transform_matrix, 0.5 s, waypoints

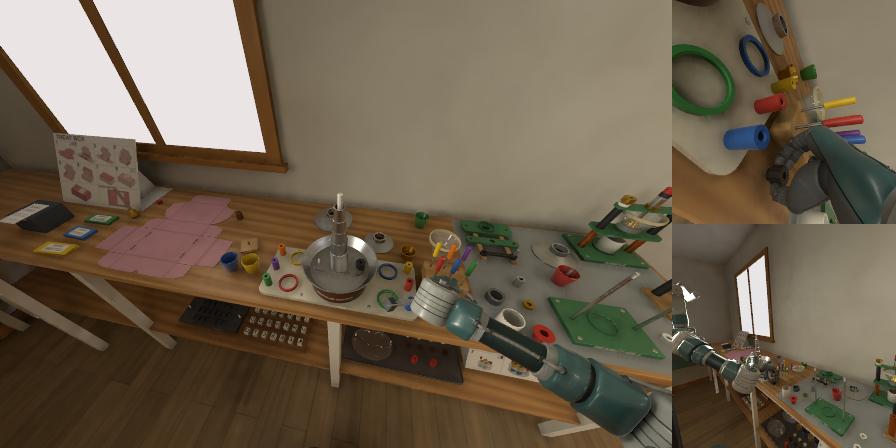R 514 -197 25, 2 -50 -87, 100 3 1, 22, tips 15 27 125, 24 63 126, 7 64 125, -10 40 66, -21 39 59. Base. Camera 135 16 606, 73 18 -66, 23 -97 0
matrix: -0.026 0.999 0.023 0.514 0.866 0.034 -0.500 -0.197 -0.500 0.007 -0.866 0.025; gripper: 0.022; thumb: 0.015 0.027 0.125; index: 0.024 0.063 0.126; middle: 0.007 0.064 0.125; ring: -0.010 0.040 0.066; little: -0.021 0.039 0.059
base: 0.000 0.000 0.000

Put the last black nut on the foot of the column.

matrix: -0.085 0.995 0.054 0.510 0.863 0.100 -0.495 -0.176 -0.498 0.005 -0.867 0.060; gripper: 0.005; thumb: 0.016 0.039 0.122; index: 0.023 0.060 0.124; middle: 0.006 0.057 0.123; ring: -0.010 0.040 0.061; little: -0.020 0.039 0.056
